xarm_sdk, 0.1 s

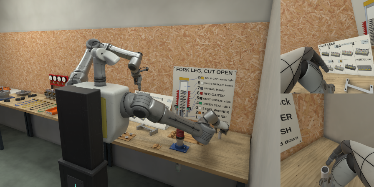R 771 -566 58, 48 17 -86, 32 -95 0, 23, tips 14 23 134, 16 78 135, 7 47 80, -11 43 71. L 553 24 388, 9 -7 -99, -88 -47 -4, 21, tips 14 -25 134, 16 -77 135, 6 -47 80, -11 -44 71. Base. Camera -764 -688 741, 85 46 -26, 47 -88 0
right.set_servo_cartesian([771.1, -566.1, 58.3, -179.7, -30.7, 18.7])
right.set_gripper_position(191)
right.move_thumb(14.0, 23.1, 134.2)
right.move_index(16.3, 78.2, 135.1)
right.move_middle(7.0, 47.1, 80.4)
right.move_ring(-10.8, 43.3, 71.3)
left.set_servo_cartesian([553.4, 24.4, 388.0, -177.5, -6.1, -62.2])
left.set_gripper_position(170)
left.move_thumb(14.3, -24.6, 134.1)
left.move_index(16.2, -76.5, 135.3)
left.move_middle(6.4, -46.5, 80.0)
left.move_ring(-11.1, -43.8, 70.9)
base.move(0.0, 0.0, 0.0)

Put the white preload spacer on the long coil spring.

right.set_servo_cartesian([772.7, -565.3, 53.7, -179.8, -30.7, 18.7])
right.set_gripper_position(192)
right.move_thumb(14.0, 23.1, 134.1)
right.move_index(16.2, 78.3, 135.1)
right.move_ring(-10.8, 43.3, 71.8)
left.set_servo_cartesian([553.5, 24.4, 387.8, -177.5, -6.1, -62.2])
left.set_gripper_position(171)
left.move_thumb(14.7, -24.6, 134.2)
left.move_index(15.9, -76.4, 135.3)
left.move_middle(6.2, -46.6, 80.3)
left.move_ring(-11.2, -43.7, 70.6)
